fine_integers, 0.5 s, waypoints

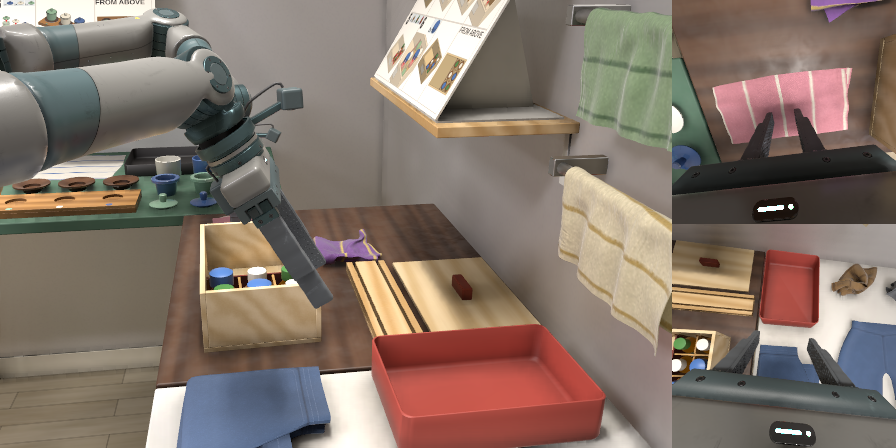R 593 -398 190, 50 -5 -87, -10 -100 0, 89. L 526 226 26, 0 -1 -100, 0 -100 1, 39. Base. Camera 476 -1122 532, 18 92 -35, 98 -19 0
59300,-39754,19012,30070,-1436,8050,8909,52618,22617,2559,31362,-11,-6,3875,0,0,0

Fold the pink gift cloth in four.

59297,-39770,19005,30072,-1439,8054,8909,52514,22549,1140,31362,-16,-2,3876,0,-4,-2
